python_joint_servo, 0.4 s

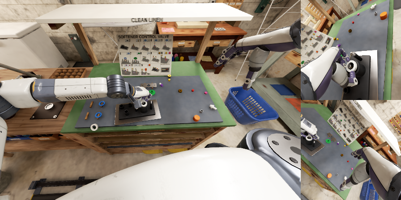R joints 73 111 -23 140 -69 86 -141, 290 -346 1195, 0 0 -100, 100 0 0, 96, tips 15 -12 123, 21 106 124, 4 106 125, -13 107 122, -28 104 102. L joints 92 21 -103 112 66 -46 36, 441 -84 936, 0 0 -100, -42 91 0, 20, tips 17 -22 106, 17 -70 108, 6 -44 68, -10 -42 60, -21 -40 54. Torso joints 693. Base. Head -18 53. Camera 121 -23 1397, 58 -19 -79, -31 -95 0
right.servo_j([1.268, 1.934, -0.410, 2.439, -1.198, 1.500, -2.469])
right.gripper.move(0.096)
right.move_thumb(0.015, -0.012, 0.123)
right.move_index(0.021, 0.106, 0.124)
right.move_middle(0.004, 0.106, 0.125)
right.move_ring(-0.013, 0.107, 0.122)
right.move_little(-0.028, 0.104, 0.102)
left.servo_j([1.597, 0.373, -1.792, 1.948, 1.150, -0.800, 0.624])
left.gripper.move(0.020)
left.move_thumb(0.017, -0.022, 0.106)
left.move_index(0.017, -0.070, 0.108)
left.move_middle(0.006, -0.044, 0.068)
left.move_ring(-0.010, -0.042, 0.060)
left.move_little(-0.021, -0.040, 0.054)
torso.move(0.693)
base.move(0.000, 0.000, 0.000)
head.move(-0.311, 0.918)

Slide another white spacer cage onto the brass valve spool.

right.servo_j([1.269, 1.935, -0.411, 2.439, -1.197, 1.499, -2.470])
left.servo_j([1.579, 0.390, -1.793, 1.941, 1.159, -0.770, 0.602])
left.gripper.move(0.017)
left.move_thumb(0.016, -0.024, 0.106)
left.move_index(0.017, -0.066, 0.107)
left.move_middle(0.006, -0.044, 0.067)
left.move_ring(-0.010, -0.041, 0.060)
left.move_little(-0.021, -0.041, 0.055)
